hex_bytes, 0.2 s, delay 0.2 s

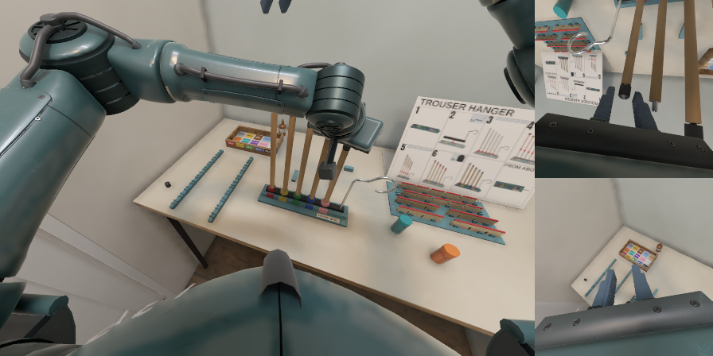R 15 8 444, -33 67 66, 89 0 45, 27. L 184 231 341, 49 67 56, -76 0 65, 30. Base. Head 3 46. Camera 1288, 0 72 70, 100 0 0

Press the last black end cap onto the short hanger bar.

96D8086C1800800800C1984182D7127EB7FE7EBB37800800800800800
